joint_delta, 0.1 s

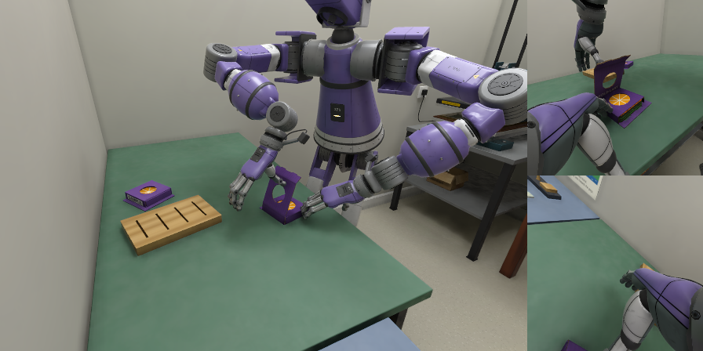R joints 115 20 -114 102 -124 75 -68, 501 -29 95, -12 5 -99, 93 -33 -12, 96, tips 15 -31 111, 21 124 113, 4 124 114, -13 125 110. L joints 103 57 -128 113 -53 5 147, 351 97 21, -27 -37 -89, -70 71 -9, 96, tips 15 19 119, 21 -113 120, 4 -113 121, -12 -114 118. Torso joints 455. Base. Camera 1069 348 491, -75 -49 -44, -55 84 0

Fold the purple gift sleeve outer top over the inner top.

R500507489560493516544500t500499499m500500500 L518480473491503497516500t500500500i496504501m500500500r500500500 B500500500
